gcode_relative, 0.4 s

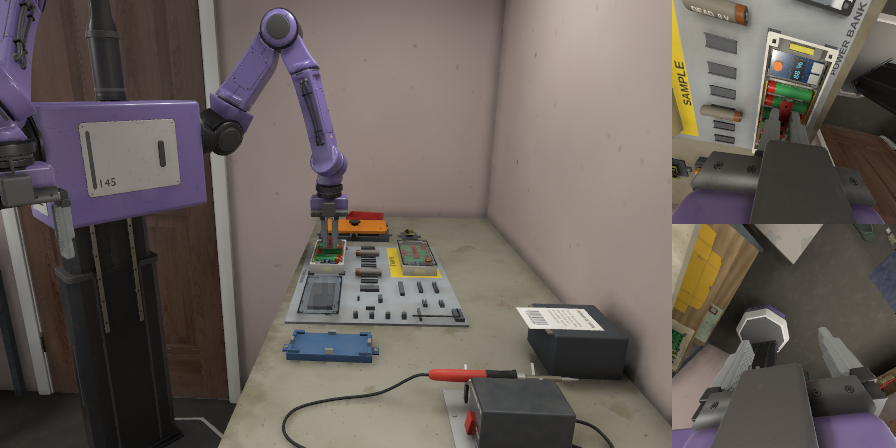R 415 -280 229, 0 0 -100, 0 -100 0, 94. L 294 418 61, 0 0 -100, -72 -69 0, 15. Base. Camera 1125 -410 439, -67 69 -27, 72 70 -1

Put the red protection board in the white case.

T2 G91 G1 X0.3 Y-1.0 Z-9.3 A-0.1 B0.0 C-1.4 S12.6
